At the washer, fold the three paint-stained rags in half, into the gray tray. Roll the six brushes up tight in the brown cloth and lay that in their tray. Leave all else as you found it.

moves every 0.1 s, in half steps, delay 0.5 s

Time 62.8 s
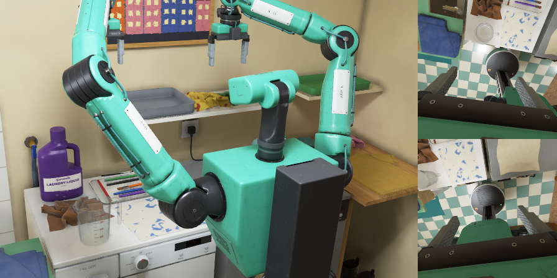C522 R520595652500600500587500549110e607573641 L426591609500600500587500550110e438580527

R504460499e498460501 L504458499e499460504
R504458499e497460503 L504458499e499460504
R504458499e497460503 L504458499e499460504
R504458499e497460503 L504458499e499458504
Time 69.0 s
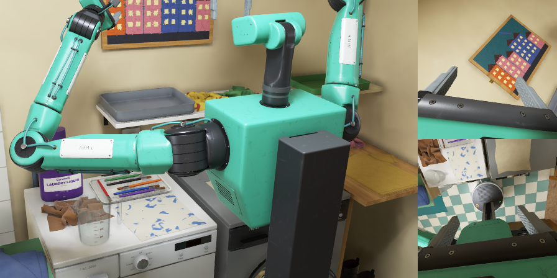C522 R520559652500600500587500549110e608534641 L426552655514480597548587511110e395635548

L520672496442500510500e502490514
L515658482445500511500e502488514
R506500498 L510650472447500511500e503490516
L503632463451500511500e502490514
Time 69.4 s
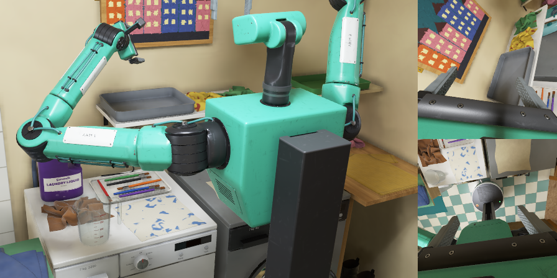C522 R520559652500600500587500549110e608534641 L441594672522534592543581460110e396630556

Re495500504 L500622456453498511500e502490514
L497608453457498512500e502492512
Re497496505 L495596451461500510500e504490511
L494586449463500510500e502492512
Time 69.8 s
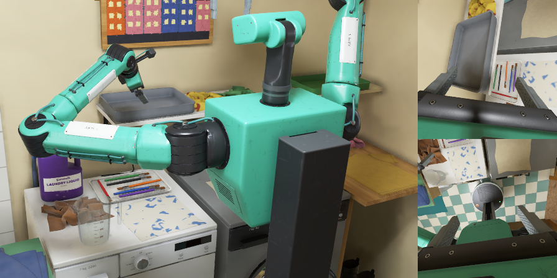C522 R520559652500600500587500549110e608534641 L445632672519570569538560429110e396628559

L492572450467498509500e504492511
L491562452470498510500e501496510
L490550457473498509500e501496510
L492542461477498507500e501498508
